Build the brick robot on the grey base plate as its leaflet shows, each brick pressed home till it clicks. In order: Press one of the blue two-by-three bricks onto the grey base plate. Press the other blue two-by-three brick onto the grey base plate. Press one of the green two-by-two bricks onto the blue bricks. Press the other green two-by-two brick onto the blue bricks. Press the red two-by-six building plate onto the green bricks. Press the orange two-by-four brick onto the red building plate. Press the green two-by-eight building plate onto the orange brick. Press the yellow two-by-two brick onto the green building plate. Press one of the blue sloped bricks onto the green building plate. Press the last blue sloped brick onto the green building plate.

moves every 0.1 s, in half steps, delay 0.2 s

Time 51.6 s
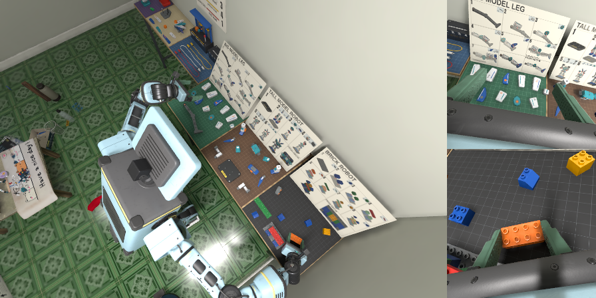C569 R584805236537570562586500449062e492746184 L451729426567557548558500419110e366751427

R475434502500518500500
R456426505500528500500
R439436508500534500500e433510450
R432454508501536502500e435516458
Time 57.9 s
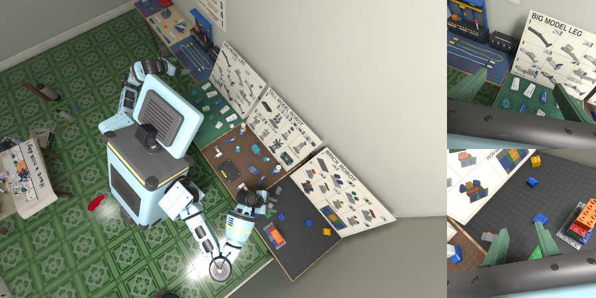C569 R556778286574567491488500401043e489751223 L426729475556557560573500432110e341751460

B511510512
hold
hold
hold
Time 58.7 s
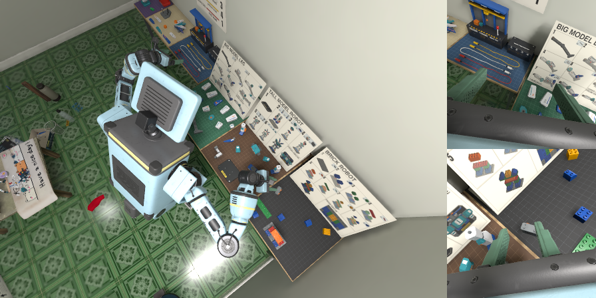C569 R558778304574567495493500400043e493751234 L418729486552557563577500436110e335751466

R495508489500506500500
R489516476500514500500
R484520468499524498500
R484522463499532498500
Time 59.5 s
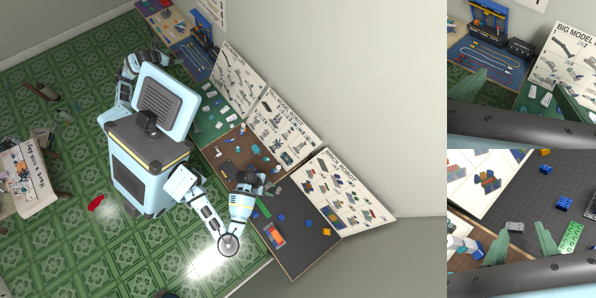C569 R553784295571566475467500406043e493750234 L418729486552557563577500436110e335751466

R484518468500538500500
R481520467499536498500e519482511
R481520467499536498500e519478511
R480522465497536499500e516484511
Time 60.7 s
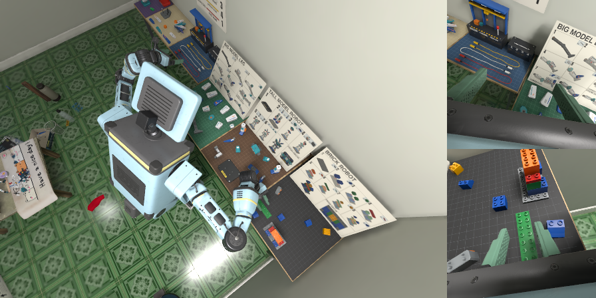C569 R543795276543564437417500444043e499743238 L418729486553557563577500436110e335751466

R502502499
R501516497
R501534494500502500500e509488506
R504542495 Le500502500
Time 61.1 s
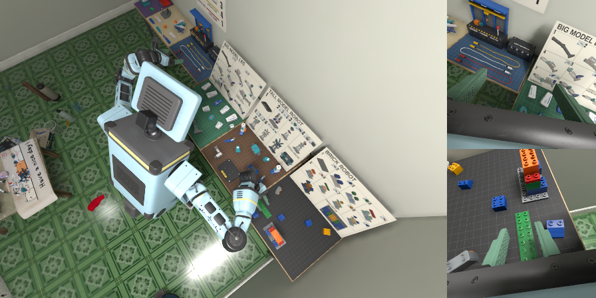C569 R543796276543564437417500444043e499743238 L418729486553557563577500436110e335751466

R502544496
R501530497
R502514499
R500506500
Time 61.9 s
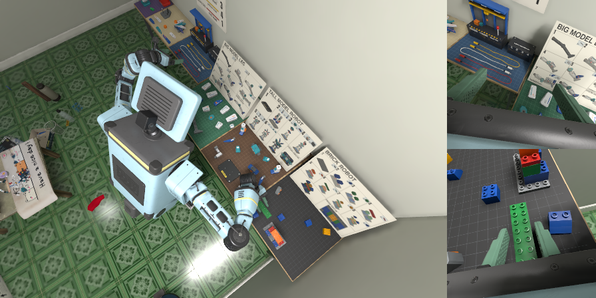C569 R543806275543564436417500444043e501743240 L418729486552557563577500436110e335751466

R500500500500500500460
hold
R500496500
R502480499
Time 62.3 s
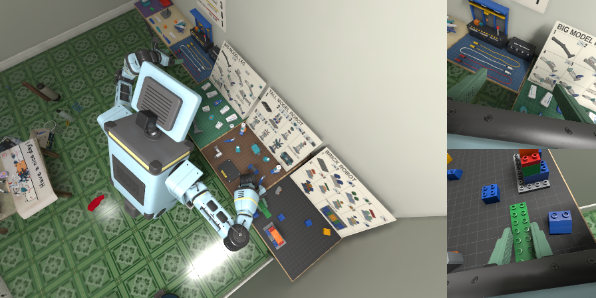C569 R543806275543564436417500444031e501743240 L418729486552557563577500436110e335751466

R502460496
R509440485e475480480
R518426469e468466480
R526424455e461452475
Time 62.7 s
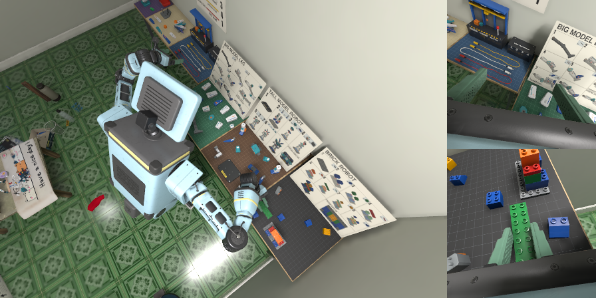C569 R544798273543564437417500444031e498741238 L418729486552557563577500436110e335751466

R534428445500502500500e457444478
R539438439e458448482
R542448433
R545458426
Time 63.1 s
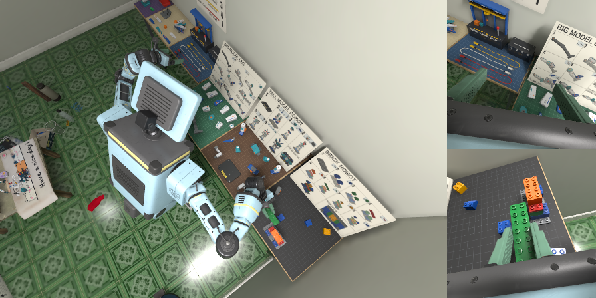C569 R551783262542565436416500445031e489730233 L418729486552557563577500436110e335751466

R548474422499502498500
R542502433
R534526445
R520536468e502508499
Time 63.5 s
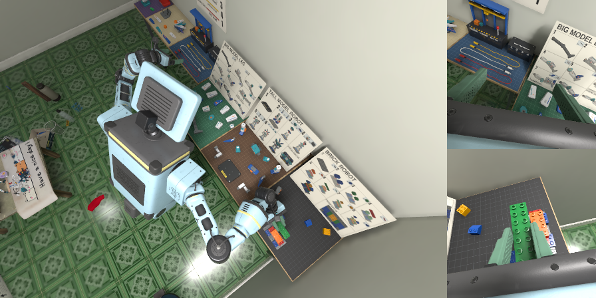C569 R561777246541564436416500446031e483726230 L418729486553557563577500436110e335751466

R507534486e504512500
R501522497
hold
hold
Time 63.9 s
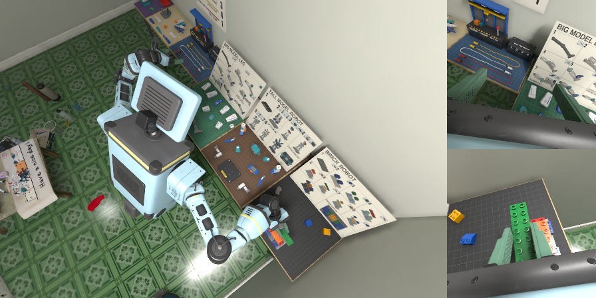C569 R564784241542564435416500446031e483728230 L418729486553557563577500436110e335751466

hold
R492502495
R482502490
R477502486
R477502486501500502500
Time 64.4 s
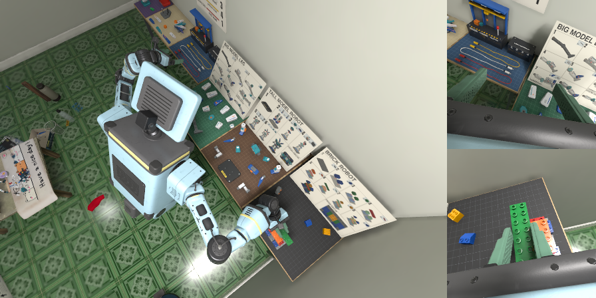C569 R563784241542564436416500446031e482727229 L418729486552557563577500436110e335751466

R479502485
R481504489
R488510493
R496514498
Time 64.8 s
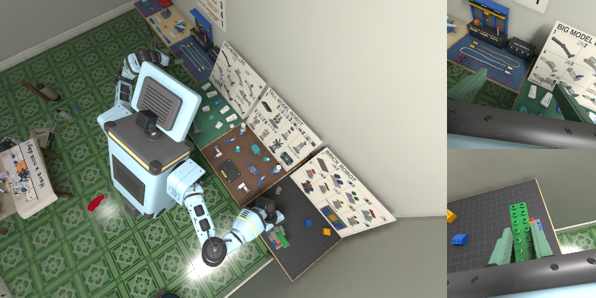C569 R558785238541565436416500446031e477725228 L418729486552557563577500436110e335751466

R500514500
R500512500
R500514500
R500518500501500502500
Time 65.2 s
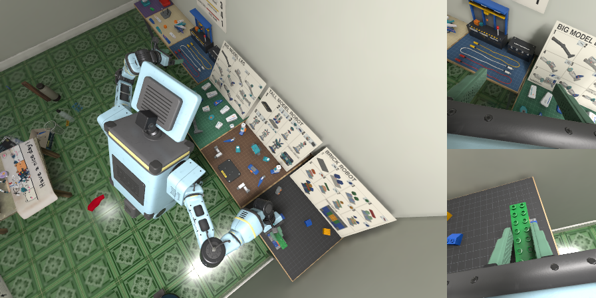C569 R557787237541565436416500446031e477725228 L418729486552557563577500436110e335751466

R500524500503500505500
R500528500504500507500
R500524500
hold
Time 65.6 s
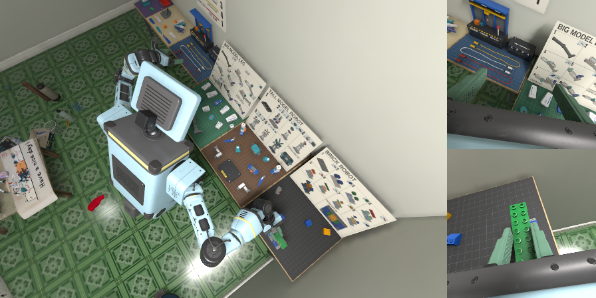C569 R557788237541564435416500446031e478725228 L417729486553557563577500436110e335751466

hold
R501512502502500503500
R501504502501500502500
R501502502500500500500
R501502502500500500515
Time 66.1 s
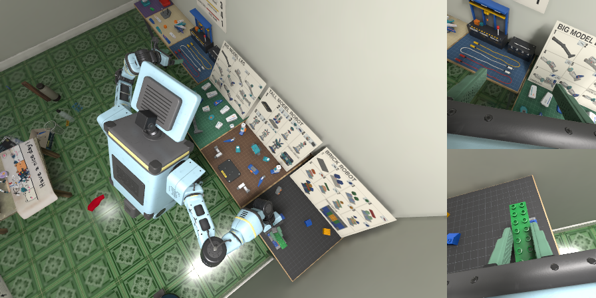C569 R557789237541564435416500446031e478725228 L418729486553557563577500436110e335751466

R500502500500500500512
hold
hold
R503496501
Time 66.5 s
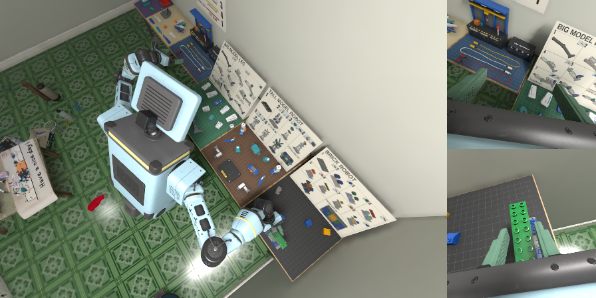C569 R557789238541564435416499446043e478725228 L418729486552557563577500436110e335751466

R507478500500498500500e496504498
R520464501500496500506
R556466502500486500500
R594482506500474500500
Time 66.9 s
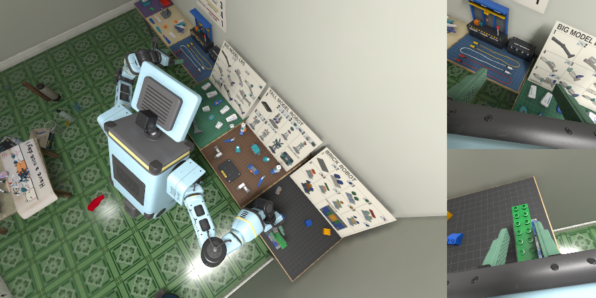C569 R559785238542564436416500445046e478726228 L418729486553557563577500436110e335751466

R610494508500468500500
R611502510500462500500
R604506510500460500500e536520515
R601506509502460499500e533522515
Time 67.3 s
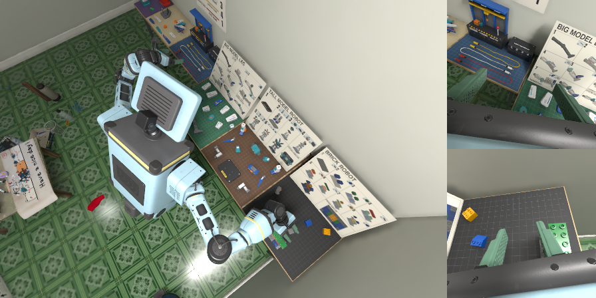C569 R580782239554565447431499428049e486727231 L418729486552557563577500436110e335751466

R597510511501460497500e535518518
R597514511501460497500e540520522
R599518510500460500500e547524529
R602520511500462500500e555530538
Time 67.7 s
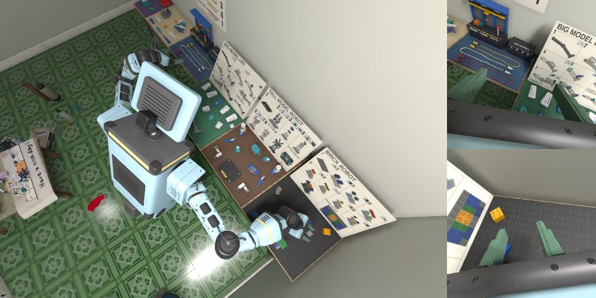C569 R602785241568565465454500411049e494732235 L418729486553557563577500436110e335751466

R597528511501466497500
R589532509501470497500
R565534506499480498500
R538530504499490498500
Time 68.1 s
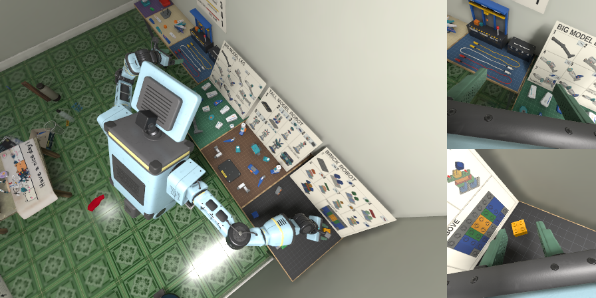C569 R623790243574565483478500402049e506739245 L418729486553557563577500436110e335751466

R517518501
hold
hold
hold
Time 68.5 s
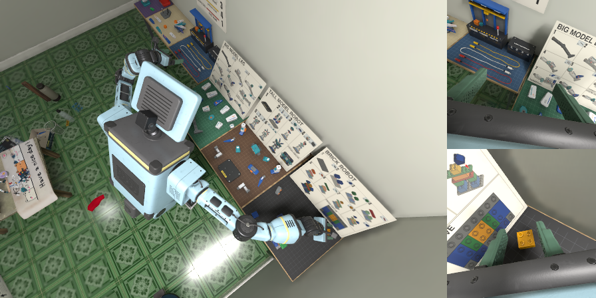C569 R628794243575564486482500402049e511742250 L418729486553557563577500436110e335751466

R500518500
R502536499
R506544498
R506542498
R504530500
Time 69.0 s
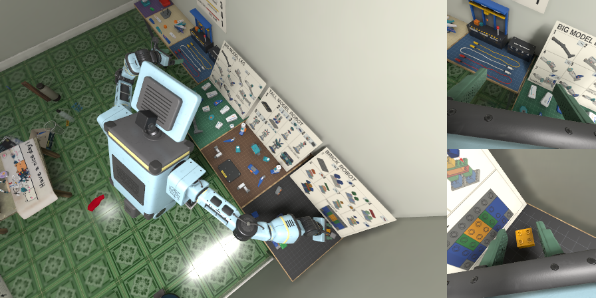C569 R628798243575564486482500402049e512743251 L418729486553557563577500436110e335751466

R500516500
R500506500
R500502500501500502500
hold
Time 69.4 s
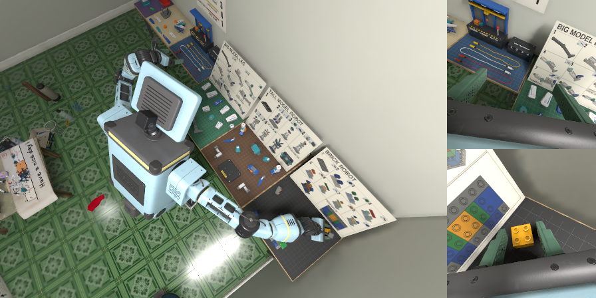C569 R629804243576564486482500402049e514746254 L418729486552557563577500436110e335751466

R500500500500500500460
R500500500500500500460
R500500500500500500461
hold
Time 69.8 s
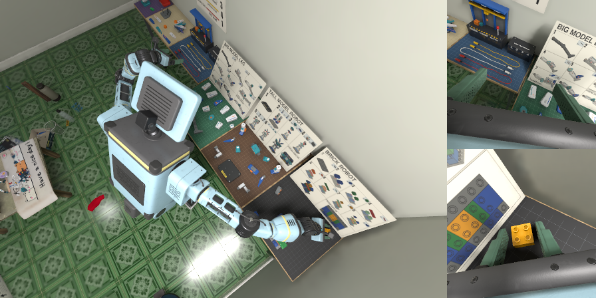C569 R629805243575565486482500402032e514746254 L418729486552557563577500436110e335751466

R498496501
R490480499500502500500
R479460497500506500500
R452452495500514500500
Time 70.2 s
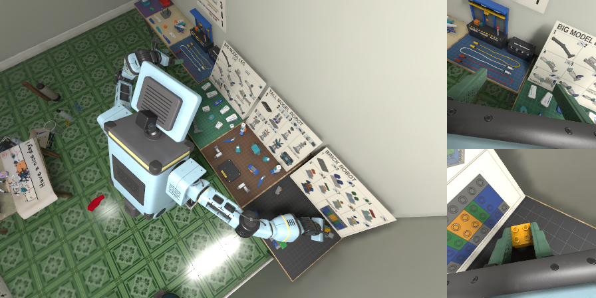C569 R628804243575565486482500402030e513745252 L418729486552557563577500436110e335751466

R427454494500522500500e443456441
R412456492500528500500e437460443
R404458490500534500500e437466450
R401464490500538500500
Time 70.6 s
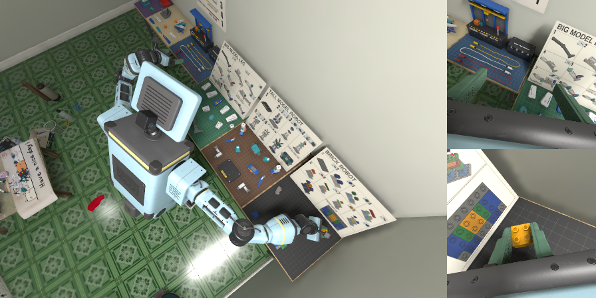C569 R616794242573564477470500405030e502736241 L418729486552557563577500436110e335751466

R401468490501538502500
R401472490501538502500
R399474491499540503500
R396476490499540503500e462484482
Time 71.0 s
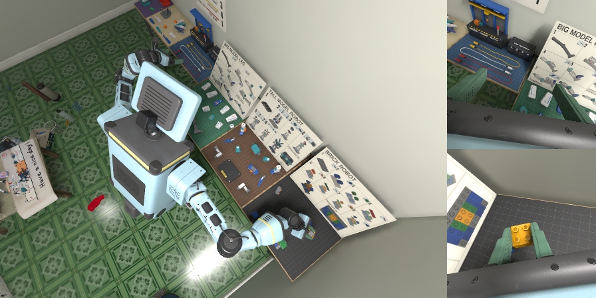C569 R595786240565564459446501416030e490730233 L418729486552557563577500436110e335751466

R392480491499540503500e459486481
R390486492501536502500e458484482
R396492493499530503500e460482485
R417504493499522503500e470488491
